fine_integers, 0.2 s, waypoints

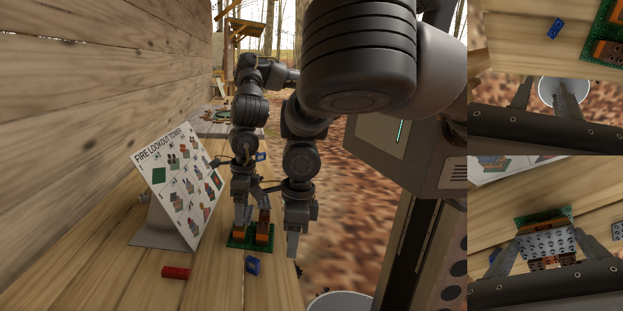R 486 -6 841, -1 0 -100, -26 -97 0, 95. L 390 160 853, 0 0 -100, -26 -97 0, 41. Base. Camera 557 622 1237, -7 -94 -34, -100 7 1
48574,-588,84052,-31137,4045,147,9482,39045,15962,85345,-31136,4047,-17,4051,0,0,0

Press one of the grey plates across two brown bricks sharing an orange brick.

48670,-781,83986,-31129,4046,162,8515,39056,15955,85338,-31148,4050,0,4051,0,0,-2
